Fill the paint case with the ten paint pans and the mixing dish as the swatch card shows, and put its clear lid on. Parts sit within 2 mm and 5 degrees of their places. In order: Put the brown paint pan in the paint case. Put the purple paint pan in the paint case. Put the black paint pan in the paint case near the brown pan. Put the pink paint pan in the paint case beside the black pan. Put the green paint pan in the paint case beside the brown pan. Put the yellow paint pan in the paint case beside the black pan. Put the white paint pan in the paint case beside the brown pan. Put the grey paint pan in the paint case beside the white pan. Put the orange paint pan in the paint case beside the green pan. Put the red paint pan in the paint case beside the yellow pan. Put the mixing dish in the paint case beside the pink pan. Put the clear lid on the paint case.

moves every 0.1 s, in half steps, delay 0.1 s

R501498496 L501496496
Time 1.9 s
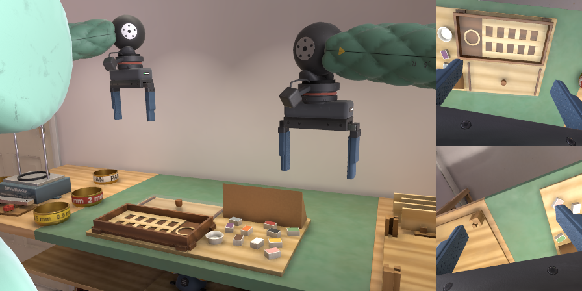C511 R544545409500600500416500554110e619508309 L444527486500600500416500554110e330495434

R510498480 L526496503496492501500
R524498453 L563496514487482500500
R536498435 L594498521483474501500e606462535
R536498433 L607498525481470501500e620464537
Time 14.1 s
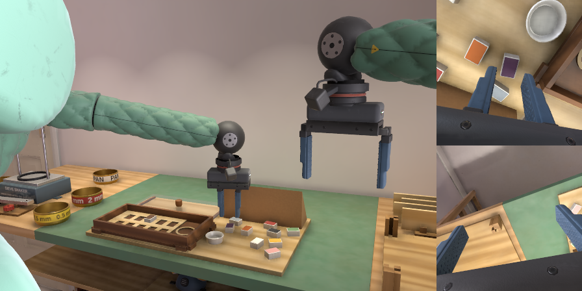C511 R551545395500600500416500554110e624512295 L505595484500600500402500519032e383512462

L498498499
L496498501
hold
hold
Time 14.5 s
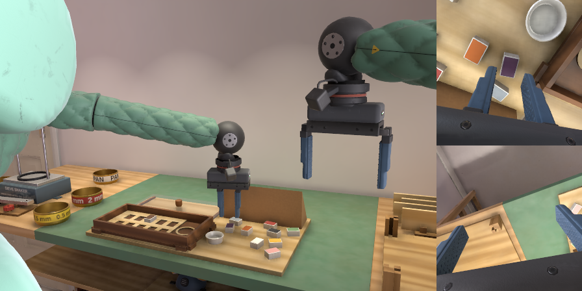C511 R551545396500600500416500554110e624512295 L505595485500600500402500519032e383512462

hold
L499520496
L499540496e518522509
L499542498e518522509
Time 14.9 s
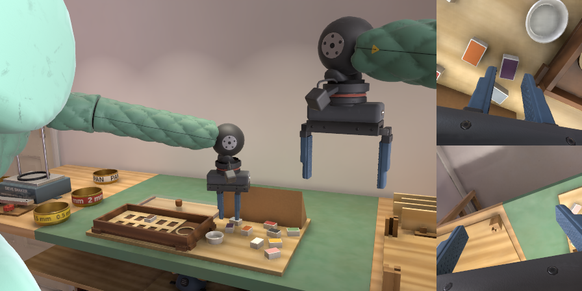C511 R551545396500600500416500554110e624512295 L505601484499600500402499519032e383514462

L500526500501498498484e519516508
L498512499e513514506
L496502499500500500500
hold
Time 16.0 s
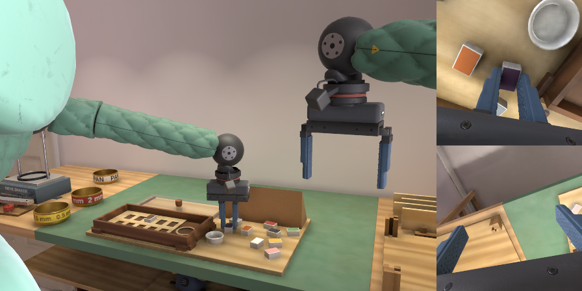C511 R552545396500600500416500554110e624512295 L504597485500600500402500519021e382513462

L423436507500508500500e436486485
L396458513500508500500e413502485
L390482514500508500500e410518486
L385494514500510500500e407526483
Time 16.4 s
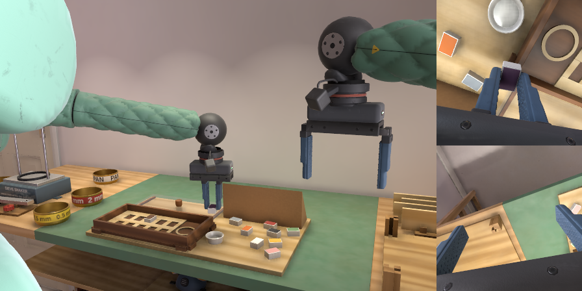C511 R551545395500600500416500554110e624511295 L488588486500600501403500524022e362512458

L388498513499510502500e410528480
L385496514499510502500e409534477
L388496513499508502500e412534474
L388496513500508500500e415536471
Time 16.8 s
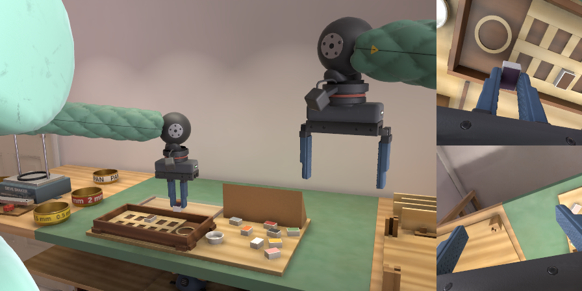C511 R551545396500600500416500554110e624512295 L461588490500600500405500531021e341519452

L386496512500510500500e414538466
L388498513500510500500e419540464
L388504513499508502500e423544463
L395516511499508502500e433548466
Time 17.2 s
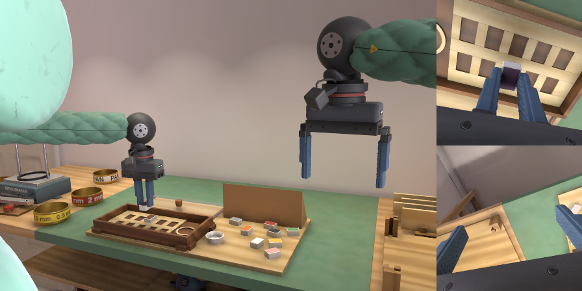C511 R551545396500600500416500554110e624512295 L440589493501600500407501537021e321528443

L407526510499508502500e442554471
L444540505502506501500e468550487
L481548501
L501530498
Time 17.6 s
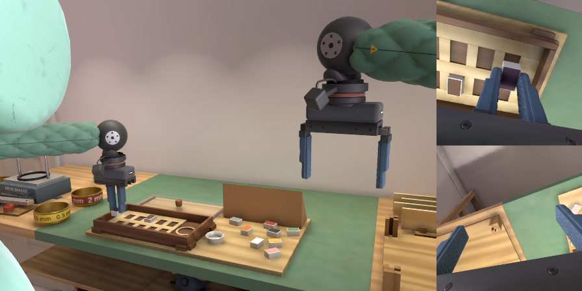C511 R551545396500600500416500554110e624512295 L424596495500600500409500542021e311538438

L503508497
L501496496
hold
hold
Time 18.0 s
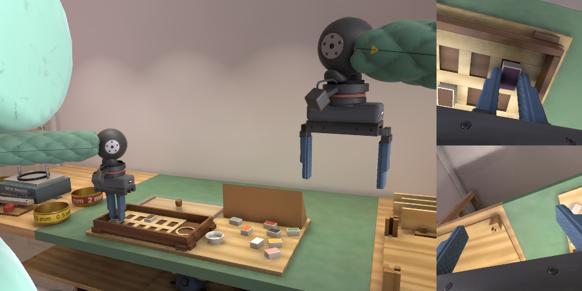C511 R551545396500600500416500554110e624512295 L424599495500600500409500542021e311538437

hold
L503496497
hold
hold
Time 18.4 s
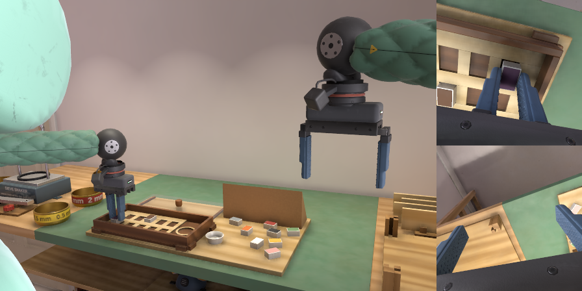C511 R551545396500600500416500554110e624512295 L424599495500600500409500541021e311538438

L501496498
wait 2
L501498498
L502502499
L502506499
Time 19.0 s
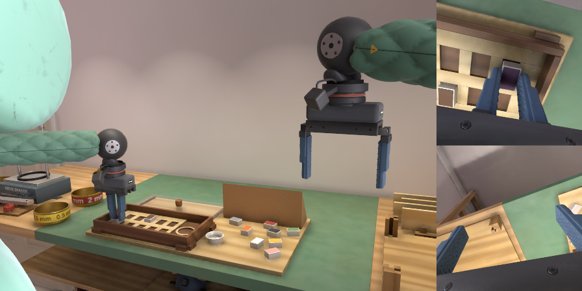C511 R551545396500600500416500554110e624512295 L425599495500600500409500542021e311538438

L501510498
hold
hold
hold
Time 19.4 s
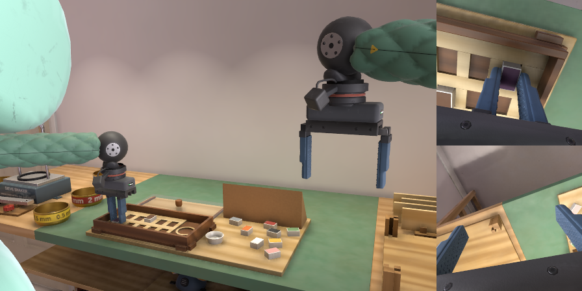C511 R551545396500600500416500554110e624512295 L425601495500600500409500542021e311539438

L501500498500500500510
L501500498500500500506
hold
hold
L503478497
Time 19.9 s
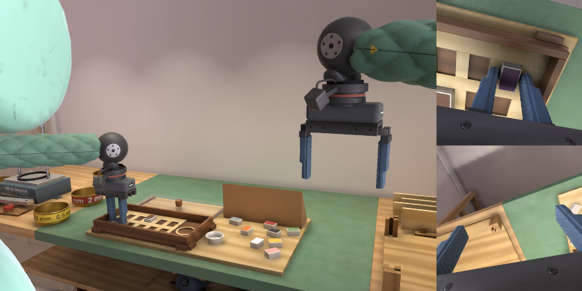C511 R551545396500600500416500554110e624512295 L425601495500600500409500542027e311539438

L506448495
L528434491500502500515
L565448486500506500500e558460536
L594468479500508500500e580450546
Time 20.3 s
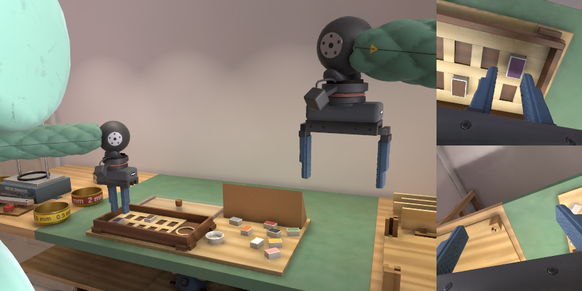C511 R551545395500600500416500554110e624512295 L431591494500600500410500543042e316534441

L609482478499508502500e591452552
L609492478500506500500e597462551
L607496477500506500500e597464547
L605496477501506498500e598470543
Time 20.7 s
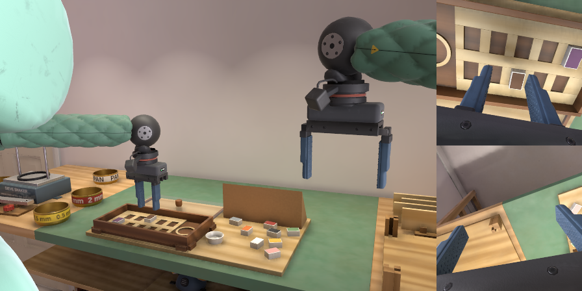C511 R551545396500600500416500554110e624512295 L456590489499600500412500548042e334525450

L607494475501508498500e603472541
L609498478500508500500e605478539
L607498477500508500500e608480536
L609496476501508498500e610478530
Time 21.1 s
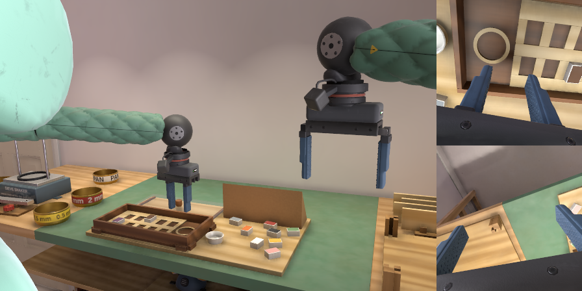C511 R551545396500600500416500554110e624511295 L476590485499600500415500553042e354519457

L609496478501506498500
L607496477500506500500
L609496476500508500500e615494521
L607498477502508499500e614492515
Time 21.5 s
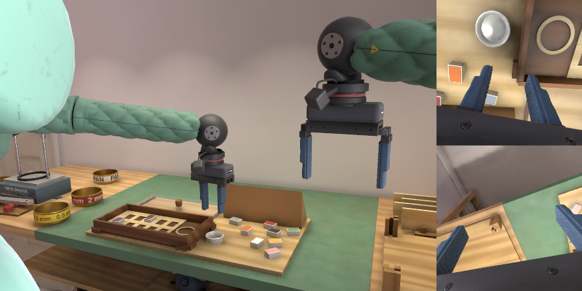C511 R551545396500600500416500554110e624512295 L503590480499600500418500558042e376516462

L607496477502508499500e614494510
L604498478501506498500e614504508
L604504478500506500500e615510507
L595514480500506500500e607516504
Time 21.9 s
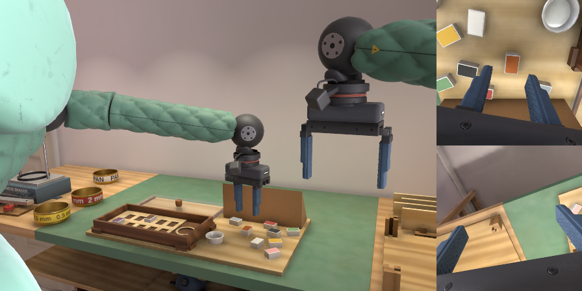C511 R552545395500600500416500554110e624512295 L525591476499600500421499562042e398514463

L578524483501506498500e591522504
L551524490501504498500
L520510495
hold
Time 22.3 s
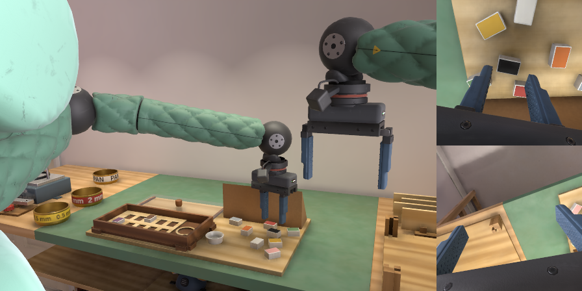C511 R552545395500600500416500554110e624511295 L534595475499600500423500563042e410516463

hold
hold
hold
hold
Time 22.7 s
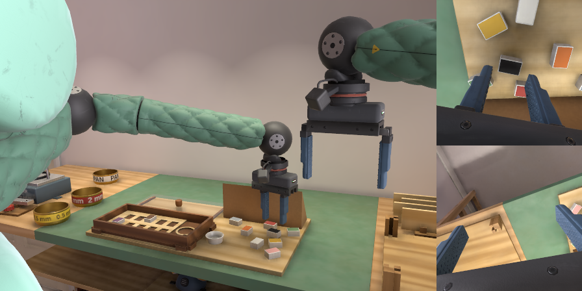C511 R552545395500600500416500554110e624511295 L534595474500600500423500563042e410516463

L496500499
hold
L496498501
hold
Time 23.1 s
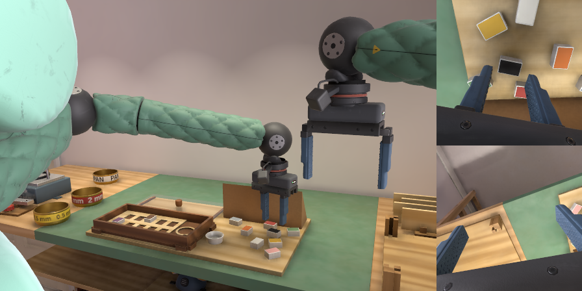C511 R552545395500600500416500554110e624511295 L534595474500600500423500563042e410516463

hold
L497518497
L497538497500498500500
L496542499
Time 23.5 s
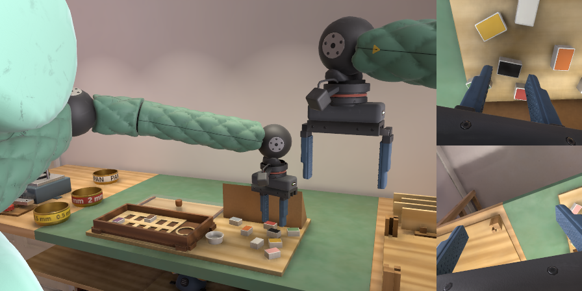C511 R552545395500600500416500554110e624511295 L534600474500600500422500563042e410518464

L498528499500498500484
L498514499e512512501
L496502501
hold
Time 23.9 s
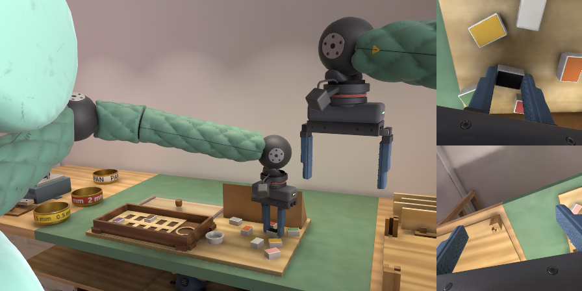C511 R552545395500600500416500554110e624511295 L534603474500600500422500562031e410520464

hold
L498498499501500498494
hold
hold
L498500499500500500500
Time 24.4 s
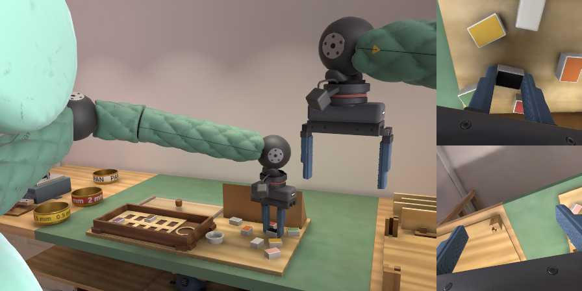C511 R552545395500600500416500554110e624512295 L534603474500600500422500562031e410520464

hold
hold
L496468501500504500500
L491436502500510500500
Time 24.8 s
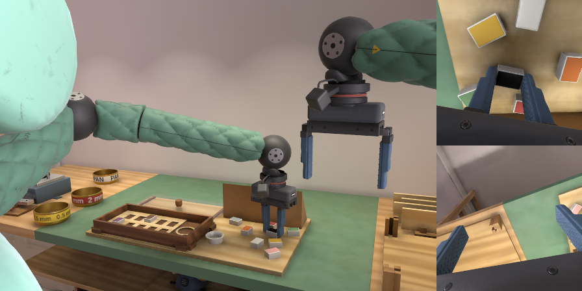C511 R552545395500600500416500554110e624512295 L534603474500600500422500562031e410519464

L468424503500522500500e474482497
L441440503500532500500e450488500
L419460506500538500500e430500503
L410478509500538500500e424508503
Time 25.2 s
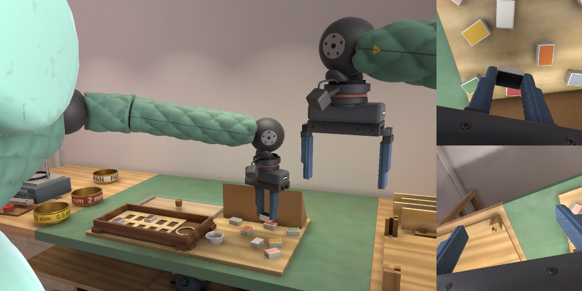C511 R552545395500600500416500554110e624511295 L523589476500600501438499578031e398515464

L410490509498538499500e424518503
L410496509498538499500e424524503
L406498508500540500500e421524500
L408496507499538502500e426524497
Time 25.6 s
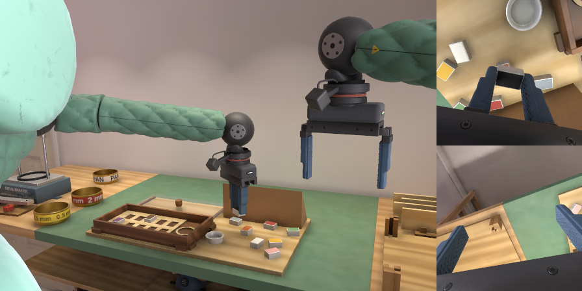C511 R552545396500600500416500554110e624511295 L504588478501600500462500592031e378518463

L408496507499538502500e425522493
L408496508500538500500e424524490
L408496508500538500500e422526488
L408498508500538500500e425524484
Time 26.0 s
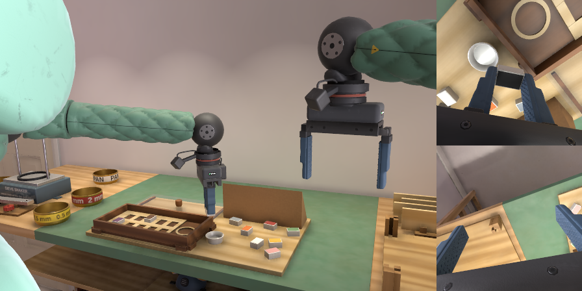C511 R551545396500600500416500554110e624511295 L485588479500600500489500599031e359522460

L408498508500540500500
L410498507501540502500
L410500507501538502500
L413504506500538500500e432530476
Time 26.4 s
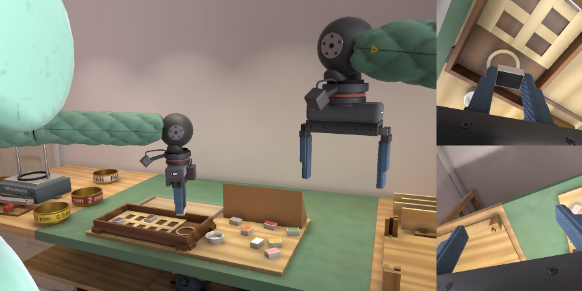C511 R551545396500600500416500554110e624512295 L465588481500600500518500598031e342528455

L415516506500538500500e435530475
L426528505499534502500e448528479
L453540503499524502500
L485544500
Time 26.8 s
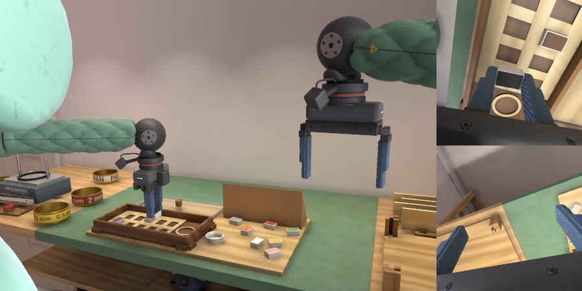C511 R551545396500600500416500554110e624512295 L450595483500600500541500591031e328534449

L501530498
hold
hold
hold
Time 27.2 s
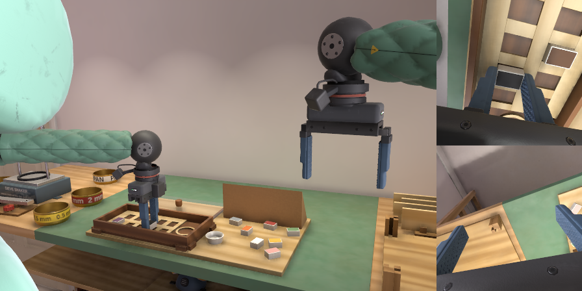C511 R551545396500600500416500554110e624512295 L450599483500600500541500591031e328535449

hold
hold
L503496497
hold
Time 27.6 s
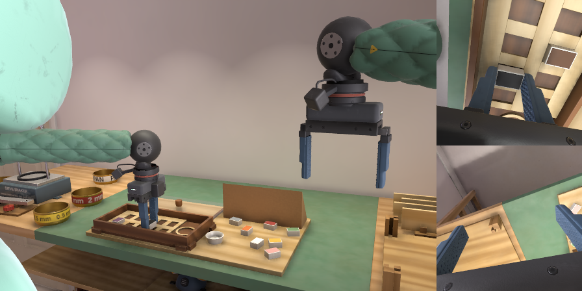C511 R551545396500600500416500554110e624512295 L450599483500600500541500591031e328535450

L503496497
hold
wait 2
L499498498
L499502498
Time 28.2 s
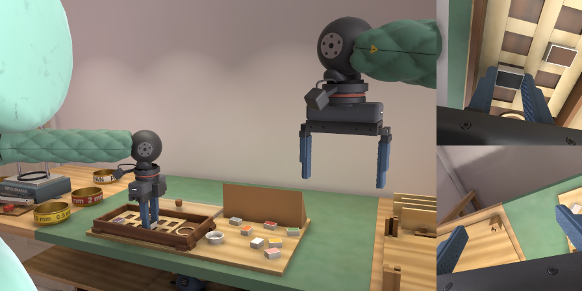C511 R551545396500600500416500554110e624512295 L450599483500600500541500591031e329535450

L501508498
L501512498
hold
hold
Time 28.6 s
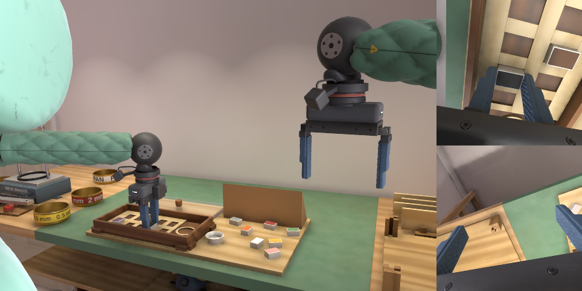C511 R551545396500600500416500554110e624512295 L450601483500600500541500591031e329536450

hold
hold
L501498496500500500510
L501498496500500500509
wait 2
